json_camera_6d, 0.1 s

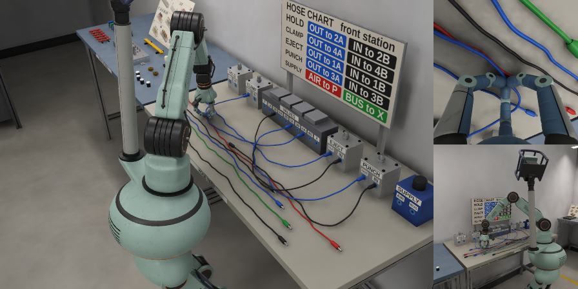R -39 -126 1976, 8 79 61, -54 -49 69, 1, tips 0 -8 134, 8 5 134, -7 4 134. Base. Camera 1004, -7 -83 -56
{"arm": {"position": [-0.039, -0.126, 1.976], "rotation": [-0.839, 0.384, -0.386, -0.539, -0.486, 0.688], "gripper": 0.001, "thumb": [0.000, -0.008, 0.134], "index": [0.008, 0.005, 0.134], "middle": [-0.007, 0.004, 0.134]}, "base": [0.000, 0.000, 0.000]}

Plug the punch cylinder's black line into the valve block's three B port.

{"arm": {"position": [-0.039, -0.126, 1.976], "rotation": [-0.841, 0.381, -0.384, -0.535, -0.485, 0.692], "gripper": 0.000, "thumb": [0.000, -0.004, 0.130], "index": [0.001, 0.000, 0.128], "middle": [-0.001, 0.001, 0.129]}, "base": [0.000, 0.000, 0.000]}
